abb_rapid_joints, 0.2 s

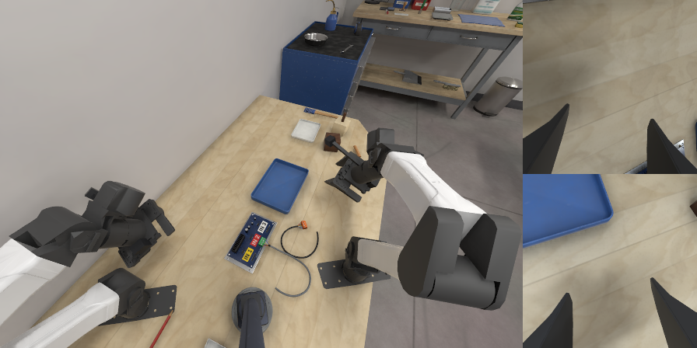R joints -18 -28 136 46 78 116, 336 -311 919, 47 7 -88, 67 -67 31, 75. L joints 33 -53 139 68 96 -116, 234 253 932, 41 -15 -90, 46 -82 35, 75. Camera -83 -11 1442, 65 -9 -76, -14 -99 0
T_ROB_R: MoveAbsJ [-18.0,-28.2,136.3,45.8,77.5,116.2], vmax, fine, tool0;
T_ROB_R: g_MoveTo 75.0;
T_ROB_L: MoveAbsJ [33.0,-52.8,139.3,67.9,95.6,-116.0], vmax, fine, tool0;
T_ROB_L: g_MoveTo 75.0;

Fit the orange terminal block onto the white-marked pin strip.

T_ROB_R: g_MoveTo 66.0;
